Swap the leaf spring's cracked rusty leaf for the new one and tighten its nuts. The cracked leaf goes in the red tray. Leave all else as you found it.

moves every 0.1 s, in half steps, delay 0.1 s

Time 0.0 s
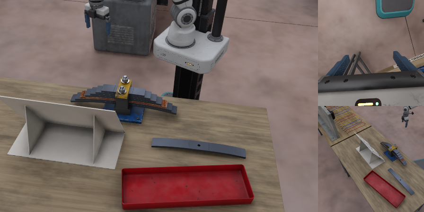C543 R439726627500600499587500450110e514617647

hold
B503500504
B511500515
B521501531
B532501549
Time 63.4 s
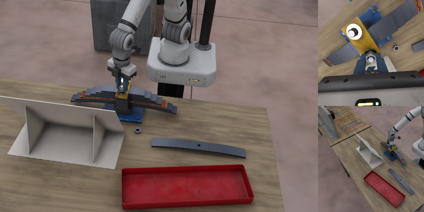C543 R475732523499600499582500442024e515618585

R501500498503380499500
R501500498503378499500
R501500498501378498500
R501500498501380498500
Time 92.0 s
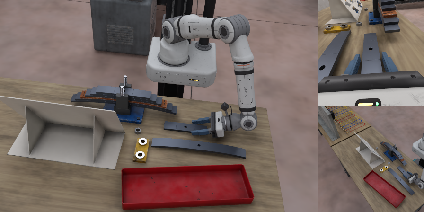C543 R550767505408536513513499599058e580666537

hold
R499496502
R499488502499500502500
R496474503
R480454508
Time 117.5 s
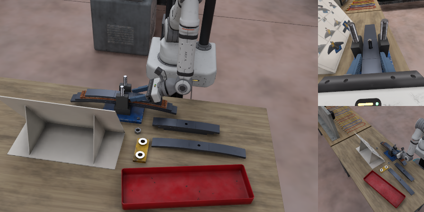C543 R484747531409540512513500599045e536635550

R502502501500500500490
R502502501500500500490
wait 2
R502494501
R502486501
R500468500
R499446502
R502422501
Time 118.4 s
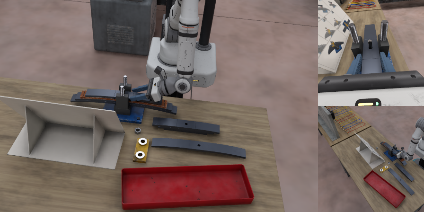C543 R484745531410542512513499599045e536633553

R504402500
R505392498
R506390496
R522406491
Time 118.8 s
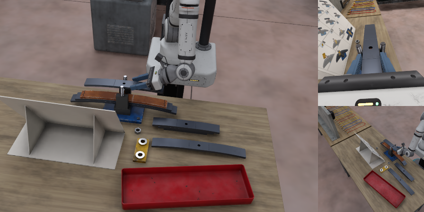C543 R485728531410542512513500599045e536623569

R544424483
R571452472
R591474464
R603490456
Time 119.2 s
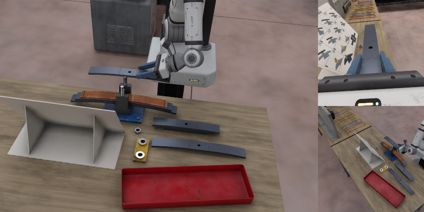C543 R493714528410542512513500599045e538618580

R607496454
R606498455
R605504457
R599518461
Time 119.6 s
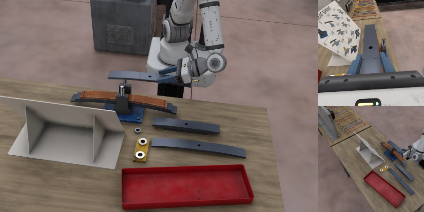C543 R511713521410542513513499599045e547621573

R591536464
R579558469
R571576472
R566588474
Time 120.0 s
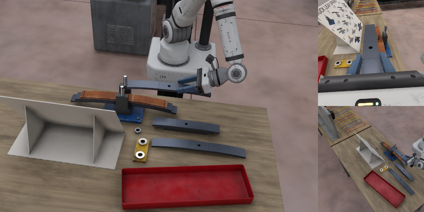C543 R532719512410542512513499599045e557629564

R564592473
R560594476
R554594479
R540592486
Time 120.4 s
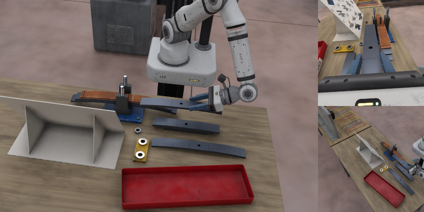C543 R545738507410542512513499599045e569642551

R527584491
R513566495
R504546500
R501526503
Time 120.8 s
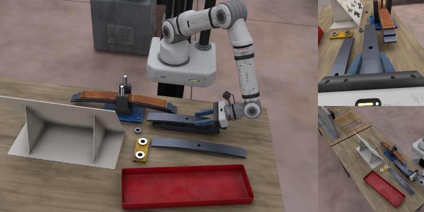C543 R551755504410542512513499599045e576655543

R499512502
hold
hold
R500496500
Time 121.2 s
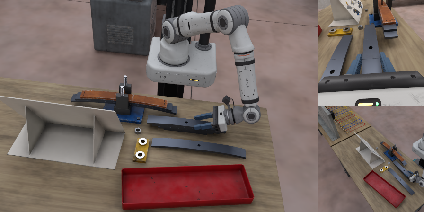C543 R551759504409541512513499599045e578659541

hold
hold
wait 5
R502496501500500500513
R500500500
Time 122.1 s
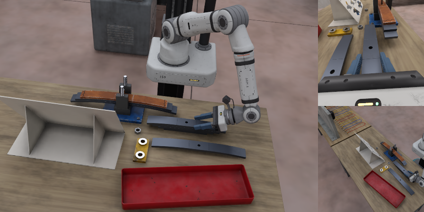C543 R551759504410541512513499599045e578659541

hold
hold
hold
R499492502
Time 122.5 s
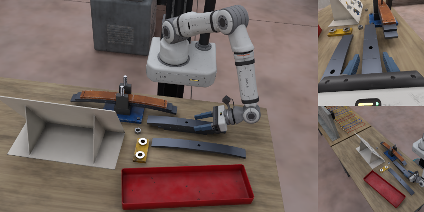C543 R551759504410541512513499599058e578659541

R499484502
R488468506
R475456510499500502508
R453450520
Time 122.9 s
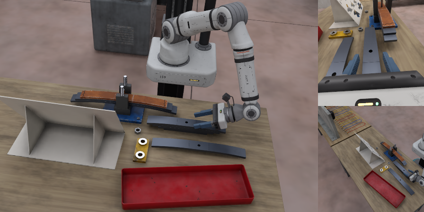C543 R550755505409541512513499599058e577656542

R433456528500500500500
R415462535
R401468539
R398474542
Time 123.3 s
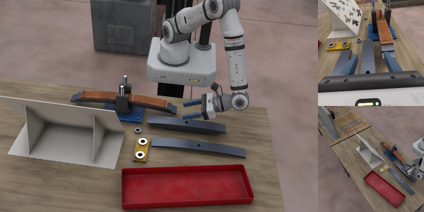C543 R536746511409541512513500599066e568646547

R398476542
R398476542
R398474542
R398474542
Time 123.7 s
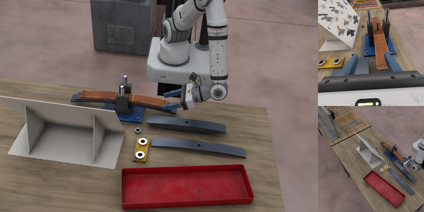C543 R518742518409541512513500599066e556637552

R399474540
R401480539
R407488537
R423506532
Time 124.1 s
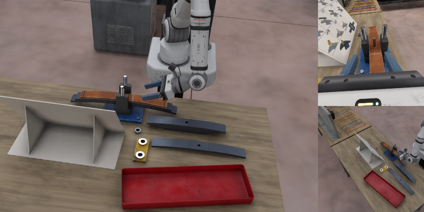C543 R495737527409541512513500599066e544630557

R442528523
R467548513
R484554506
R495546502
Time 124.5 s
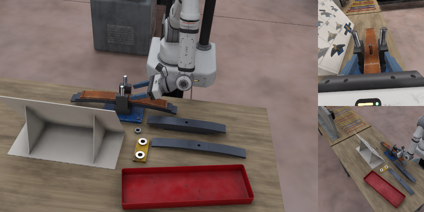C543 R484743531409540512513500599066e537631555

R500530500500500500460
R502516501500500500460
R502508501500500500460
R500504500500500500460
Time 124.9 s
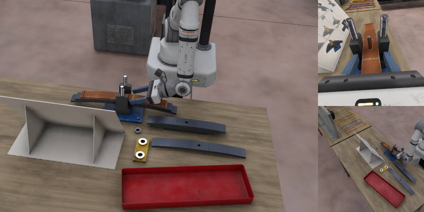C543 R484749532409540512513500599057e537636548

R500502500500500500460
R499500502500500500460
R499500502500500500490
R499500502500500500490
R499500502500500500490
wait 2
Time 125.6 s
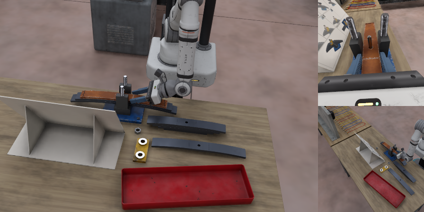C543 R484749531409540512513500599045e537636548

R499494502
R499486502
R500468500
R500448500
R500424500
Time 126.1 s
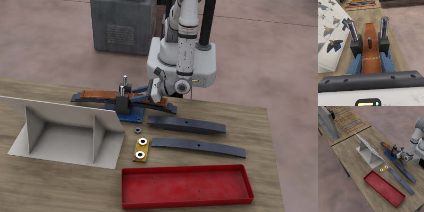C543 R484748531410542512513499599045e536634551

R502406501
R503392499
R504388500
R514396494
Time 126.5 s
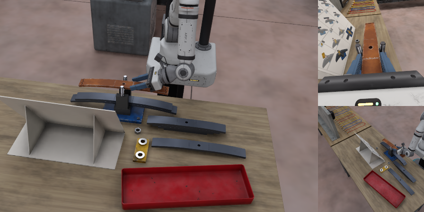C543 R484729532411543512513500599045e535624566

R528412487500498504500
R554440475500494504500
R575464463500492504500
R594486452501490503500
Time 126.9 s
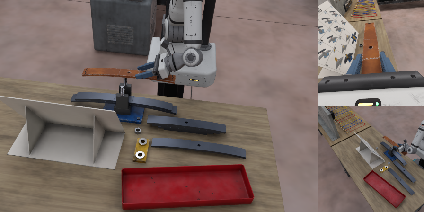C543 R492714528411544510511500599045e537618581

R600496444500490500500
R598504438498490499500
R596506433499490502500
R591512426499488502500
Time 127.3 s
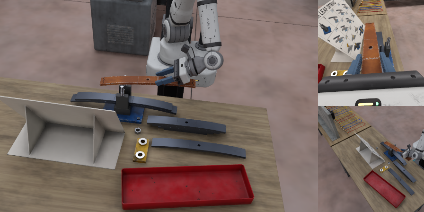C543 R511714517412547505505500600045e544620577

R585516419499488502500
R576522415500490500500
R571526408500490500500
R564528404500490500500
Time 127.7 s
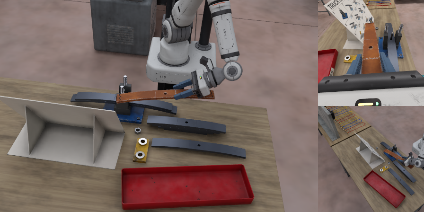C543 R526718503413549499499499600045e553626566

R555526400499488502500
R546526395499490502500
R537526391497490501500
R527526389498490499500
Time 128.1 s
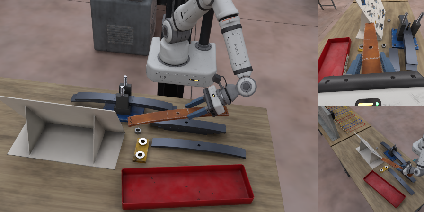C543 R539725481415552493491499600045e560636553

R519526387499490502500
R511526385499490502500
R504528385499490502500
R497524386498488499500
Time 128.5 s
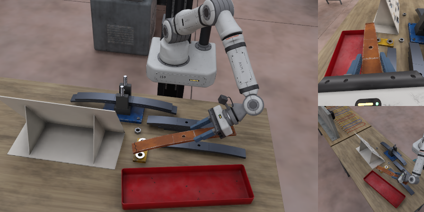C543 R543731458417555488485499599045e563650541

R489524388497490501500
R488524399497490501500
R487526416498492504500
R489520444498494504500
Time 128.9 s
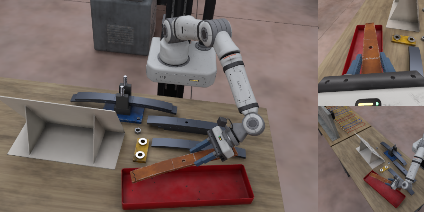C543 R541736439420557483479499598045e562666529

R493512468
R496502485
hold
hold
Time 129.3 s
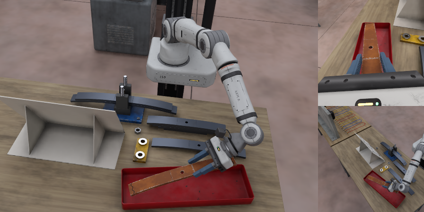C543 R540741430421558481477499597045e561675525

R501490503
R501490503497500507500
hold
R501492503498500508500
R501492503
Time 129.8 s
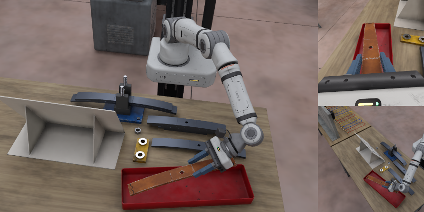C543 R540741430420557481477500597045e561676524

hold
R501494503
R501500503
R501514503
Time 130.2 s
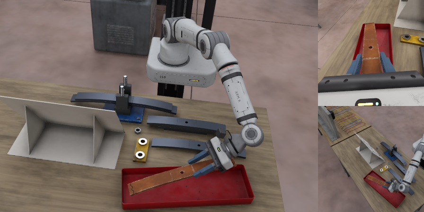C543 R540741430420556481477500597045e561676524

R501528503
R500538504
R501540503
R503536504
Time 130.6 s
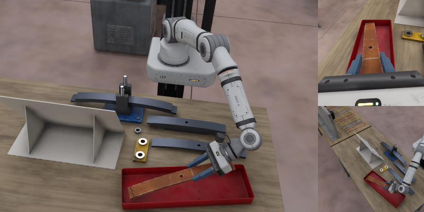C543 R540748430420556481477500597045e562679523

R505534504
R506530505
R506534505
R505532503
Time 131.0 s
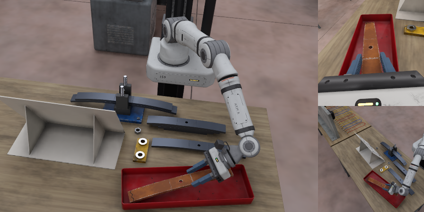C543 R540756430418554481477500597045e563685522

R503528504500500496500
R503522504
R501512503
R501504503
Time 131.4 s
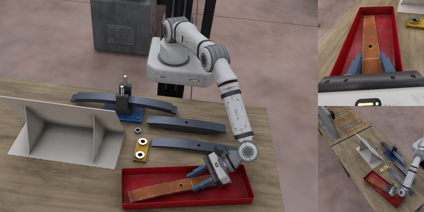C543 R541762430418554480476500597045e564689521

hold
hold
R502496501498500504500
hold
R502496501499500502500
